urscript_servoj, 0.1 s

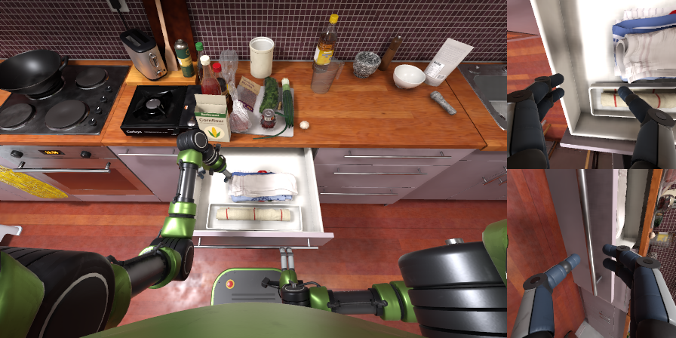R joints -92 -41 121 -15 -81 96, 218 -112 842, 81 -1 -58, 58 -1 81, 32, tips 0 -25 146, 12 24 147, -12 24 147. L joints -4 9 95 32 -105 90, 518 159 886, 5 15 -99, -20 -97 -16, 79, tips 0 49 146, 12 -48 147, -12 -48 147. Torso joints 693. Base. Head 0 60. Camera 99 -1 1682, 50 0 -87, 0 -100 0
servoj([-1.6051, -0.7173, 2.1089, -0.2545, -1.4089, 1.6672]) # right
rq_move(190) # right
set_thumb([0.000, -0.025, 0.146]) # right
set_index([0.012, 0.024, 0.147]) # right
set_middle([-0.012, 0.024, 0.147]) # right
servoj([-0.0613, 0.1652, 1.6520, 0.5556, -1.8403, 1.5656]) # left
rq_move(95) # left
set_thumb([0.000, 0.049, 0.146]) # left
set_index([0.012, -0.048, 0.147]) # left
set_middle([-0.012, -0.048, 0.147]) # left
set_torso([0.693])
set_base([0.000, 0.000, 0.0000])
set_head([-0.0005, 1.0495])

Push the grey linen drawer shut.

servoj([-1.6047, -0.7084, 2.0892, -0.2705, -1.4055, 1.6705]) # right
rq_move(189) # right
servoj([-0.1236, 0.1318, 1.7248, 0.3979, -1.8790, 1.4913]) # left
rq_move(93) # left
set_head([0.0006, 1.0493])
